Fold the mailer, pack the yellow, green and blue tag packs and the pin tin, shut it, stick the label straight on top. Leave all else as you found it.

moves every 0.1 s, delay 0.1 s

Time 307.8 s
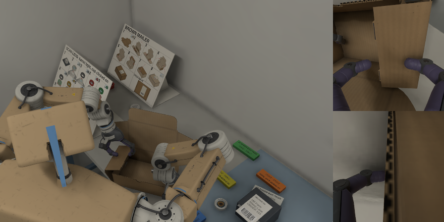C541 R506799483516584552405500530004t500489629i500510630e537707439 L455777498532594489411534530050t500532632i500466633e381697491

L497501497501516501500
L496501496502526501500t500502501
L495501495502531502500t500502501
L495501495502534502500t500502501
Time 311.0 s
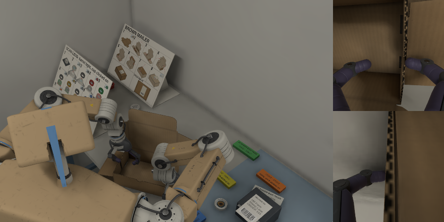C541 R506799483516584552405500530004t500489629i500510630e537707439 L458789497513599501406512532052t500534633i500466633e397699486

L499502499506499508500
Lt500501500
hold
hold
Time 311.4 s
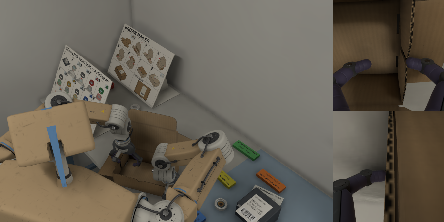C541 R506799483516584552405500530004t500489629i500510630e537707439 L458790498503600508405500531052t500535633i500466633e407699480

hold
hold
L498499499
hold
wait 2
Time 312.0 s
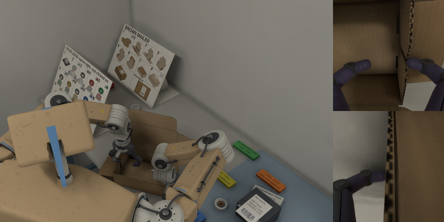C541 R506799483516584552405500530004t500489629i500510630e537707439 L457790498503600508405500531053t500535633i500466633e406699480

L498494500t500500499
L498486500499500499500
L498476499e495484499
L496469499498501498500e490479500
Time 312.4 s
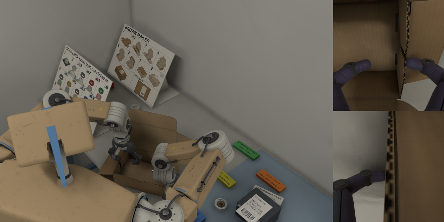C541 R506799483516584552405500530004t500489629i500510630e537707439 L457786498503600508405501531053t500535632i500466633e405697481

L487470501495501493500
L476476502492501487500t500500501
L462484504489501480500
L454492504487501476500
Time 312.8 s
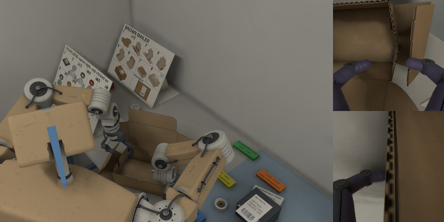C541 R506799483516584552405500530004t500489629i500510630e537707439 L451775498518598500407517532053t500535632i500466633e391690486

L453502502487501474500
L457512500488501475500
L464523498490500477500e429540492
L470530496492500479500
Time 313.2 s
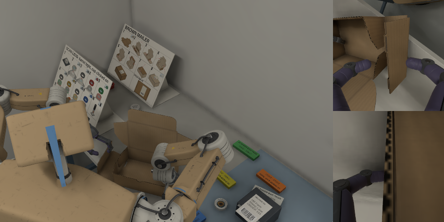C541 R506799483516584552405500530004t500489629i500510630e537707439 L433777499551584483420554527053t500535633i500466633e350701492

L479526497495500484500
L486518497497500489500
L492509498i500501500
L498502498499500499500
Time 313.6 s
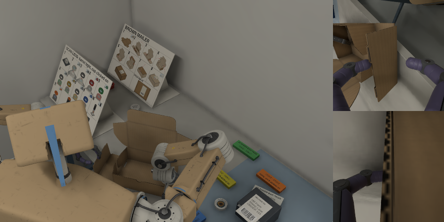C541 R506799483516584552404500529004t500489629i500510630e537707439 L424787498568570477434571522053t500535633i500465633e332715487

hold
hold
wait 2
L501498499
L503498498
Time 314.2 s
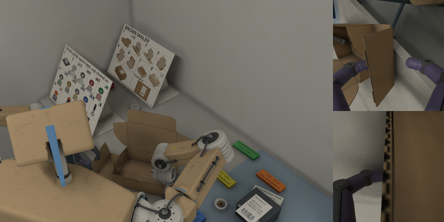C541 R506799483516584552404500529004t500489629i500510630e537707439 L424787498568570477434572522053t500535633i500466633e332716487

hold
hold
hold
L500493498500499499500e497503500
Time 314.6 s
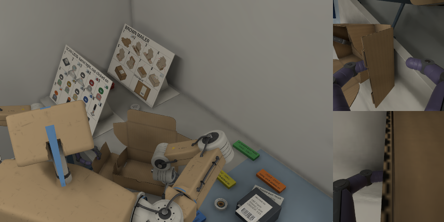C541 R506799483516584552404500529004t500489629i500510630e537707439 L425787498568570477434572522053t500535633i500466633e332716487

L499488497500499498500
L496484497499499497500
L492484498499498496500
Ri500488493 L487498499498499495500
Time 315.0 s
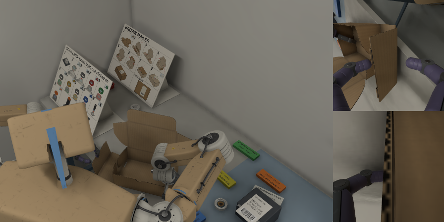C541 R506799483516584552404500529004t500490629i500510630e537708439 L424782497571567478436574520052t500535633i500466633e329716485

L487514502498500494500
L496523501498500493500
L507525497499500494500
L519516493499500496500
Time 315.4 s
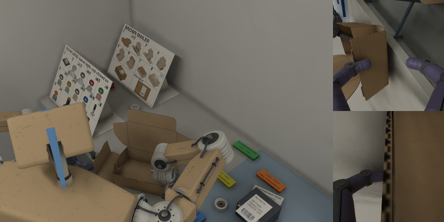C541 R506799483516584552404500530004t500489629i500510630e537708439 L421788498576560476443580518052t500535633i500466633e325720483

L526506491
L528499491
L527497491
L523492494
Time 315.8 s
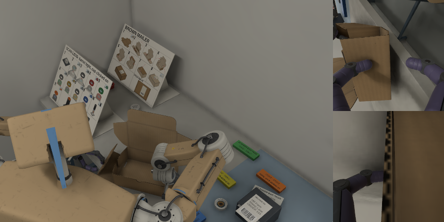C541 R506799483516584552404500530004t500489629i500510630e537708439 L431791495578558475445582517051t500535633i500467633e331725486

L519488497i500498501
L517487500e513493507
L517487501501500502500
L519486503501500503500
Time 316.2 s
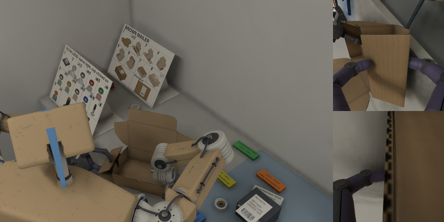C541 R506799483516584552404500530004t500489629i500510630e537708439 L439787494578558475445581517053t500536633i500466633e336724488

L518487503501500503500t500498499
L511492502501500502500
L504496500
hold
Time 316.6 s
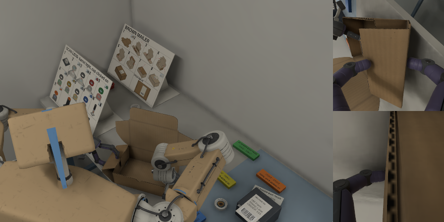C541 R506799483516584552405500530004t500489630i500510630e537708439 L445784495575561476442579518053t500535633i500465634e342721491

Li500501500
Rt500509495i500486491 Lt500498500
R499502499t500515490i500478483
R499503499t500518488i500474479 L501499500
R499504499t500518487i500474478 L507498502501501501500
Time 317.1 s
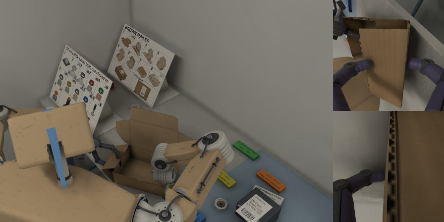C541 R506799483517584552405500530004t500489630i500510630e537708439 L445783495576561476442579518053t500534633i500465634e342721491

R499505499 L514497505502502503500i500501499
L518496507502502504500
Rt500519487i500474480 L519496506501501504500
L519497505503500507500t500499500
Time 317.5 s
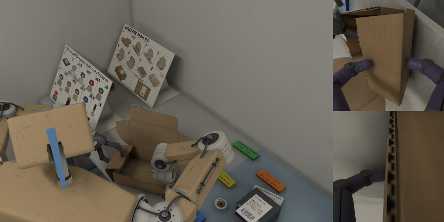C541 R506799483517584552405500530004t500489629i500510630e537708439 L451783498572565475439576521052t500535633i500466633e349719493

L518499503504500511500
L514501500506500516500i500500501
L509503498507500520500
L506504497509500522500t500498500
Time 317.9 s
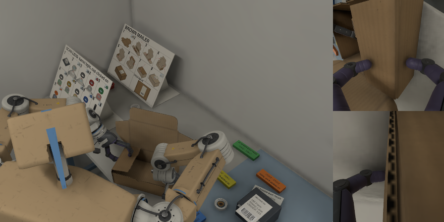C541 R506799483517584552405500530004t500489629i500510630e537708439 L457783499559578480426562526052t500535633i500466633e363713495

L504505497510499523500
L503506497510499523500
L502507498511499522500e556479481
L501507498512499521500e555486477
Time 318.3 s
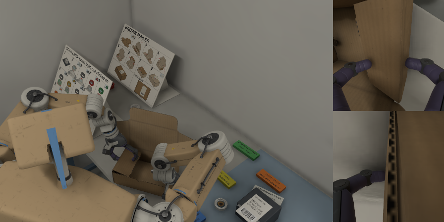C541 R506799483517584552405500530004t500489629i500510630e537708439 L458787499530595492411531532051t500534633i500466633e383704492

L500506499512498520500e551494475
L500505499509498516500t500501500e543498476
L500504499506499510500i500499499
L499502499504500505500
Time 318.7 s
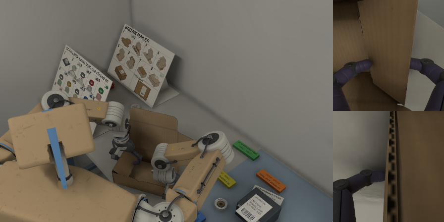C541 R506799483517584552405500530004t500489629i500510630e537708439 L458789499506600506406503533052t500534633i500466633e404699482

hold
hold
Li500500501
hold
L498499499t500499500
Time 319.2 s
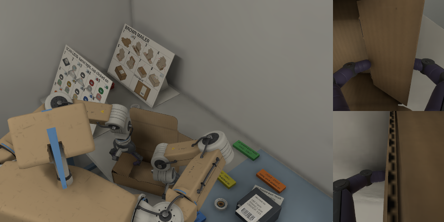C541 R506799483517584552405500530004t500489629i500510630e537708439 L458790499503600509406500533053t500535633i500465633e407699480

hold
L498500499i500501501
hold
hold
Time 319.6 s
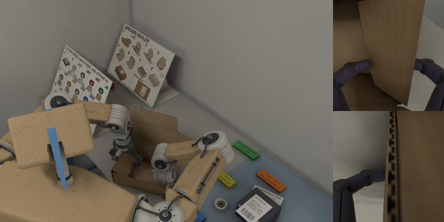C541 R506799483517584552405500530004t500489629i500510630e537708439 L457790499503600509406500533052t500535633i500466633e407699480

hold
L498502500502500500500t500496499i500507499
L497505500504500499500i500506498
L496506499505500498500
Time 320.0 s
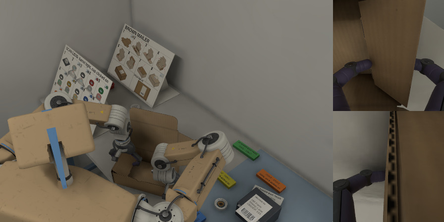C541 R506799483517584552405500530004t500489629i500510630e537708439 L457791499503599511406500533049t500533632i500467634e406700480

L496506499505500498500
L495506499505500499500
L495506500505500499500t500499499
L496506500505500499500i500503499
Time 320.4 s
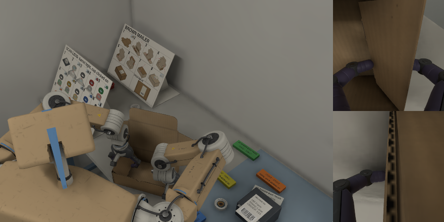C541 R506799483517584552405500530004t500490629i500510630e537708439 L456794499506598518406500533045t500531632i500470632e404700482

L497505499504500498500
L498502499503500498500t500497498i500505497
Lt500494498i500507497
hold
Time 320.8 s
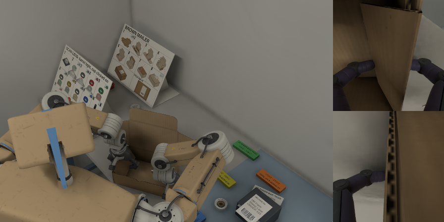C541 R506799483517584552405500530004t500490629i500510630e537708439 L455796500508597523406500533040t500529630i500472630e403701483

R499499499500500500500
hold
Lt500499500
Ri500473478 Li500505499
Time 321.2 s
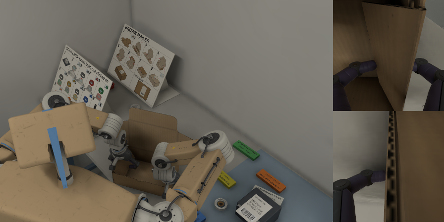C541 R506799483516584551405500530004t500490630i500510630e537707439 L456796500508597523406500533034t500525629i500475630e403701483

Lt500498499i500506498
R500500499 L498499499501500499500t500497499i500508498
R500503499502500499500 L497501499503500498500t500496499i500509497
R500506498503500498500 L496502499505501497500t500496499i500509496
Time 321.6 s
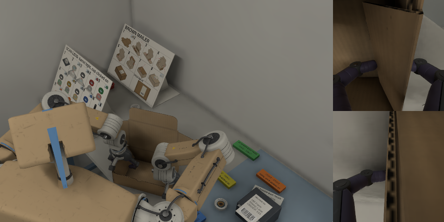C541 R506799483516584552405500530004t500490630i500511630e537707439 L455796500509597525406500533031t500523628i500476630e403701483

R500506498 L496502500506501497500t500496499i500510495
L497502501507500497500t500496499i500511495
L497503501507500496500t500496500i500512495
L496503501507500496500i500513495
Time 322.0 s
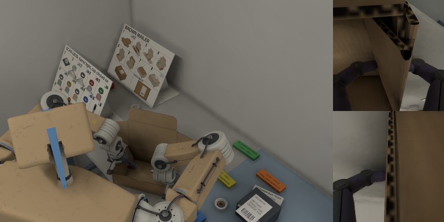C541 R506799483517583553405500530004t500490630i500511630e537708439 L455797500513593533406501534026t500520627i500477630e401702484

L496503501507500497500t500496500i500514494
L496503501506500497500t500495499i500515494
Lt500495499i500515494
L497501501t500494499i500515493
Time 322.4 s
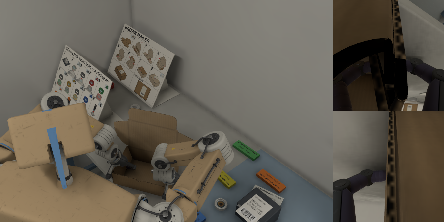C541 R506799483517583553405500530004t500490630i500511630e537708439 L454798500518589541406503534020t500517627i500480629e401703484

Lt500494498i500516492
Lt500493498i500516492
Lt500493498i500517491
Lt500493498i500518491
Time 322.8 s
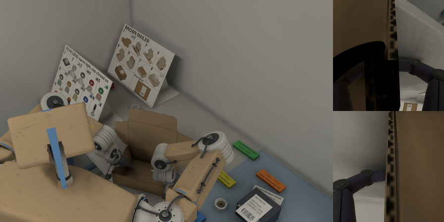C541 R506799483517583553405500530004t500490630i500511630e537708439 L454799501518589541406503534017t500515627i500482629e401703485

Lt500492498i500519490
Lt500491497i500520489
hold
Lt500490496i500521487
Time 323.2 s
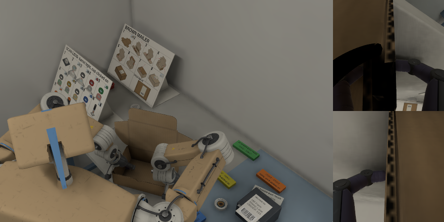C541 R506799483517583553405500530004t500490630i500511630e537708439 L454799501518589541406503534014t500514628i500484630e401703485

Lt500489496i500522486
hold
Lt500488495i500523484
Lt500488494i500524483
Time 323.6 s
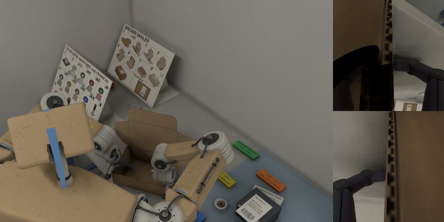C541 R506799483517583553405500530004t500490630i500511630e537708439 L453799501518589541406503534012t500513628i500485630e401703485

hold
Lt500487494i500525482
hold
Lt500486493i500526480
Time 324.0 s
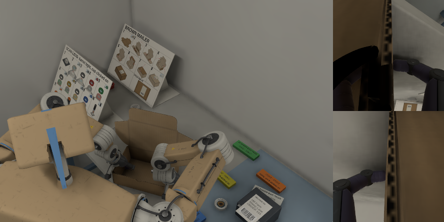C541 R506799483517583553405500530004t500490630i500511630e537708439 L453799501518589541406503534011t500513628i500486631e401703485

hold
L501499499501500499500t500487493i500525480
L501500499504501497500t500490496i500521484
L501501498506501495500t500493498i500518487
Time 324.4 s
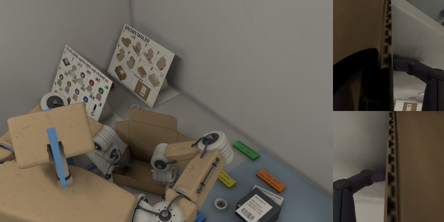C541 R506799483517583552405500530004t500490630i500511630e537708439 L453799501518589542406503534010t500513628i500486631e401703485

L500502498507501494500t500494499i500515489
L500503498506501495500t500496499i500513490
L500504498506500497500t500496500i500512491
L499505498506498499500t500497500i500511492
